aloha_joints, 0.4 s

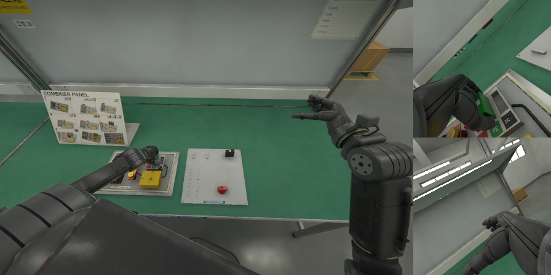R joints 22 24 -10 130 32 -60 85, 540 -107 1281, 42 87 -26, 91 -41 9, 81, tips 13 -10 103, 18 89 104, 3 90 105, -11 90 102, -24 88 86. L joints -26 52 -1 111 13 -47 54, 397 411 906, 7 1 -100, -94 -34 -7, 30, tips 11 -9 104, 11 -65 105, 6 -38 52, -9 -36 47, -18 -35 42. Torso joints 883. Base. Camera 125 30 1548, 59 23 -77, 37 -93 0
[-0.450, 0.905, -0.020, 1.939, 0.230, -0.822, 0.942, 0.38, 0.011, -0.009, 0.104, 0.011, -0.065, 0.105, 0.006, -0.038, 0.052, -0.009, -0.036, 0.047, -0.018, -0.035, 0.042, 0.392, 0.421, -0.179, 2.262, 0.554, -1.047, 1.475, 1.00, 0.013, -0.010, 0.103, 0.018, 0.089, 0.104, 0.003, 0.090, 0.105, -0.011, 0.090, 0.102, -0.024, 0.088, 0.086, 0.883, 0.000, 0.000, 0.000]

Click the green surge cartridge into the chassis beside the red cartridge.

[-0.470, 0.934, -0.005, 2.051, 0.178, -0.828, 0.946, 0.52, 0.012, -0.001, 0.104, 0.012, -0.075, 0.105, 0.006, -0.037, 0.058, -0.009, -0.035, 0.050, -0.018, -0.034, 0.046, 0.394, 0.421, -0.178, 2.264, 0.555, -1.050, 1.476, 1.00, 0.013, -0.010, 0.103, 0.018, 0.089, 0.104, 0.003, 0.090, 0.105, -0.011, 0.090, 0.102, -0.024, 0.088, 0.086, 0.882, 0.000, 0.000, 0.001]
